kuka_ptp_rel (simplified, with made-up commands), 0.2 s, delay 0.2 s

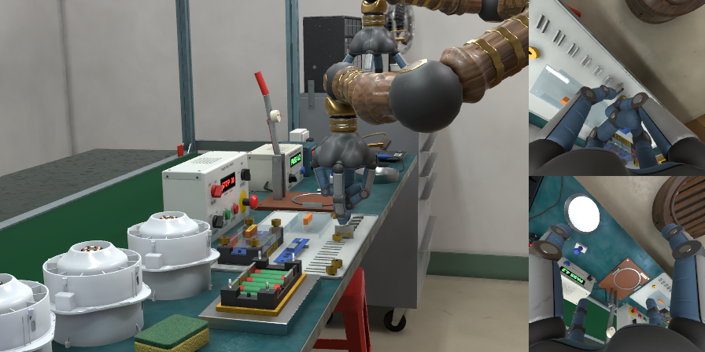R joints 64 89 -84 112 91 -96 -42, 621 -349 275, 0 0 -100, 0 100 0, 195, tips 0 -110 179, 109 0 179, 0 109 179, -109 0 179. L joints 48 67 -97 113 66 -92 67, 595 155 55, 0 0 -100, -100 -2 0, 0, tips 0 -14 154, 15 0 179, 0 25 113, -15 0 179. Torso joints 290. Base. Camera 272 1627 426, 32 -93 -18, -95 -32 -3

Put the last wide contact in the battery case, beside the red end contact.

L: PTP_REL {A1 0.03, A2 -0.38, A3 -0.33, A4 -0.33, A5 -0.46, A6 0.22, A7 0.03}
